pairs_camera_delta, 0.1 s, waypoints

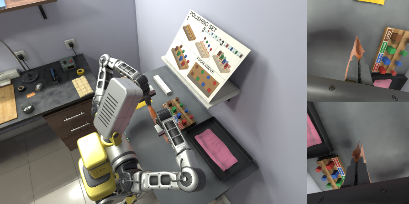R 78 173 1031, 13 52 84, -88 45 -14, 2. L -29 10 1162, 18 59 78, 88 -46 14, 2. Base. Camera 1881, -1 -63 -78

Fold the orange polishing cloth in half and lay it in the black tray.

R: position x=+29 y=+28 z=-29 rotation rx=+0.1 ry=-0.3 rz=+0.1 grip=+1 | L: position x=+29 y=+28 z=-30 rotation rx=+0.0 ry=+0.0 rz=+0.2 grip=+1 | base forward=+0 left=+0 turn_left=+0.0
